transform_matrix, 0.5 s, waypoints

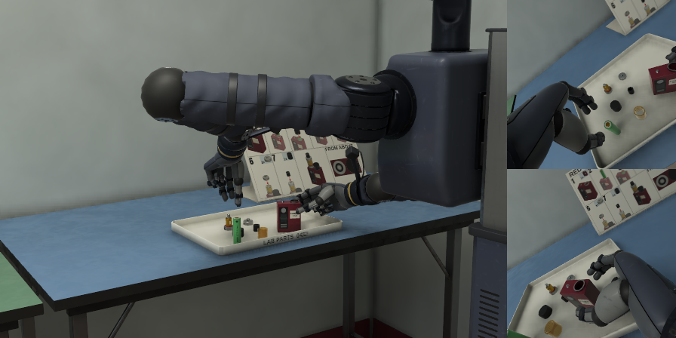R 499 -18 66, 54 73 -43, 80 -59 0, 55, tips 15 11 124, 23 82 125, 7 81 125, -10 41 62, -22 40 55. L 512 178 120, 1 -12 -99, -97 22 -4, 39, tips 15 -20 125, 23 -74 126, 6 -74 126, -10 -40 61, -22 -40 55. Base. Camera -810 1141 532, 77 -60 -21, -62 -79 -2
right matrix: 0.255 0.804 0.537 0.499 0.342 -0.594 0.728 -0.018 0.905 -0.002 -0.426 0.066; gripper: 0.055; thumb: 0.015 0.011 0.124; index: 0.023 0.082 0.125; middle: 0.007 0.081 0.125; ring: -0.010 0.041 0.062; little: -0.022 0.040 0.055
left matrix: -0.225 -0.974 0.014 0.512 -0.968 0.222 -0.115 0.178 0.109 -0.039 -0.993 0.120; gripper: 0.039; thumb: 0.015 -0.020 0.125; index: 0.023 -0.074 0.126; middle: 0.006 -0.074 0.126; ring: -0.010 -0.040 0.061; little: -0.022 -0.040 0.055
base: 0.000 0.000 0.000

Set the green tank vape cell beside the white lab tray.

right matrix: 0.230 0.908 0.350 0.470 0.524 -0.418 0.742 -0.061 0.820 0.013 -0.572 0.126; thumb: 0.015 0.012 0.125; middle: 0.007 0.082 0.125; ring: -0.010 0.041 0.065; little: -0.021 0.039 0.059
left matrix: -0.102 -0.994 0.047 0.506 -0.901 0.072 -0.429 0.202 0.423 -0.086 -0.902 0.155; gripper: 0.040; thumb: 0.015 -0.019 0.125; middle: 0.006 -0.075 0.126; ring: -0.010 -0.040 0.065; little: -0.021 -0.039 0.059
